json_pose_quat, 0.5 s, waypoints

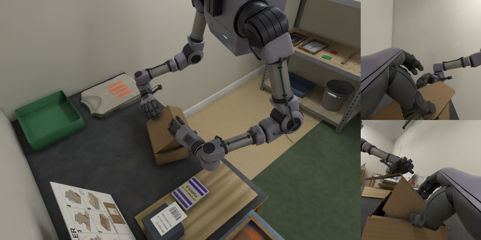R 351 -93 109, -18 77 -62, 30 64 71, 45, tips 16 19 124, 24 80 126, 5 77 125, -13 72 122, -33 73 109. L 277 84 179, -9 -89 -44, -58 40 -70, 75, tips 15 -2 124, 25 -92 125, 5 -92 125, -15 -92 122, -37 -91 109. Base. Camera 503 819 978, -20 -68 -70, -94 33 -6
{"right": {"position": [0.351, -0.093, 0.109], "rotation": [0.145, -0.100, -0.894, -0.412], "gripper": 0.045, "thumb": [0.016, 0.019, 0.124], "index": [0.024, 0.080, 0.126], "middle": [0.005, 0.077, 0.125], "ring": [-0.013, 0.072, 0.122], "little": [-0.033, 0.073, 0.109]}, "left": {"position": [0.277, 0.084, 0.179], "rotation": [0.198, 0.240, -0.814, 0.491], "gripper": 0.075, "thumb": [0.015, -0.002, 0.124], "index": [0.025, -0.092, 0.125], "middle": [0.005, -0.092, 0.125], "ring": [-0.015, -0.092, 0.122], "little": [-0.037, -0.091, 0.109]}, "base": [0.000, 0.000, 0.000]}

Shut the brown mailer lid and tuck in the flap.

{"right": {"position": [0.348, -0.092, 0.106], "rotation": [0.146, -0.101, -0.894, -0.412], "gripper": 0.048, "thumb": [0.015, 0.016, 0.124], "index": [0.024, 0.077, 0.125], "ring": [-0.013, 0.073, 0.122]}, "left": {"position": [0.286, 0.080, 0.149], "rotation": [0.198, 0.240, -0.814, 0.490]}}
